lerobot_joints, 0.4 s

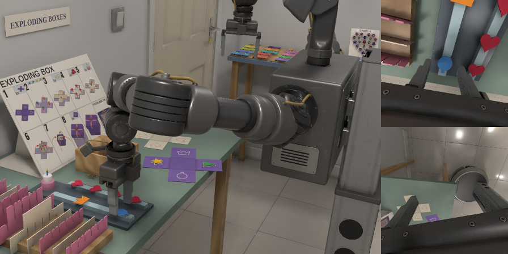R joints 160 44 -132 118 -83 45 -140, 393 -362 273, 0 0 -100, -95 -32 0, 110. L joints 132 65 -133 124 -77 11 -36, 395 443 49, 0 0 -100, 0 -100 0, 51. Torso joints 637. Base. Camera -158 1318 653, 37 -86 -36, -91 -42 5
{"right_j1.pos": 159.5, "right_j2.pos": 44.5, "right_j3.pos": -131.6, "right_j4.pos": 118.1, "right_j5.pos": -82.5, "right_j6.pos": 45.4, "right_j7.pos": -140.0, "right_grip.pos": 100, "left_j1.pos": 131.9, "left_j2.pos": 65.1, "left_j3.pos": -133.0, "left_j4.pos": 124.5, "left_j5.pos": -77.5, "left_j6.pos": 11.2, "left_j7.pos": -36.0, "left_grip.pos": 47, "t1.pos": 637.4, "forward.pos": 0.0, "left.pos": 0.0, "turn_left.pos": 0.0}

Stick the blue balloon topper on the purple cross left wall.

{"right_j1.pos": 159.6, "right_j2.pos": 44.5, "right_j3.pos": -131.6, "right_j4.pos": 118.2, "right_j5.pos": -82.5, "right_j6.pos": 45.4, "right_j7.pos": -140.0, "right_grip.pos": 100, "left_j1.pos": 129.6, "left_j2.pos": 65.3, "left_j3.pos": -133.2, "left_j4.pos": 124.3, "left_j5.pos": -76.0, "left_j6.pos": 9.2, "left_j7.pos": -35.5, "left_grip.pos": 39, "t1.pos": 637.5, "forward.pos": -0.1, "left.pos": 0.0, "turn_left.pos": 0.0}
